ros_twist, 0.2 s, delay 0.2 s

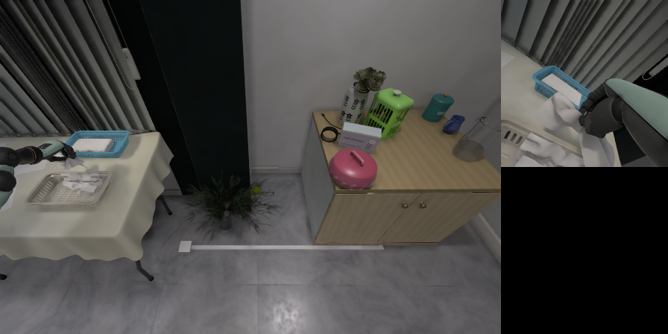R 517 -61 241, 27 -2 -96, 96 -4 27, 0, tips 15 47 121, 22 59 126, 5 57 125, -11 52 121, -29 54 109. Base. Camera -116 -885 895, 67 5 -74, 4 -100 -3

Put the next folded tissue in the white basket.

twist: {linear: {x: -0.097, y: -0.028, z: -0.156}, angular: {x: 0.01, y: 0.16, z: 0.00}}
gripper: {position: 0.000}
thumb: {thumb_x: 0.000, thumb_y: 0.000, thumb_z: 0.000}
index: {index_x: 0.000, index_y: 0.000, index_z: 0.000}
middle: {middle_x: 0.000, middle_y: 0.000, middle_z: 0.000}
ring: {ring_x: 0.000, ring_y: 0.000, ring_z: 0.000}
little: {little_x: 0.000, little_y: 0.000, little_z: 0.000}
cmd_vel: {linear: {x: 0.000, y: 0.000}, angular: {z: 0.00}}
